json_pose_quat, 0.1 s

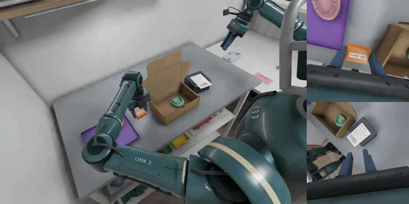R 495 -303 278, 13 41 -90, 80 -58 -15, 26. L 505 215 113, 0 0 -100, 3 -100 0, 54. Base. Camera 43 389 717, 59 -32 -74, -55 -83 -7
{"right": {"position": [0.495, -0.303, 0.278], "rotation": [0.160, -0.875, -0.431, -0.155], "gripper": 0.026}, "left": {"position": [0.505, 0.215, 0.113], "rotation": [0.001, 1.000, 0.013, -0.001], "gripper": 0.054}, "base": [0.000, 0.000, 0.000]}

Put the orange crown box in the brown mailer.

{"right": {"position": [0.494, -0.304, 0.278]}, "left": {"position": [0.507, 0.161, 0.114], "rotation": [0.001, 1.000, 0.009, -0.001], "gripper": 0.044}}
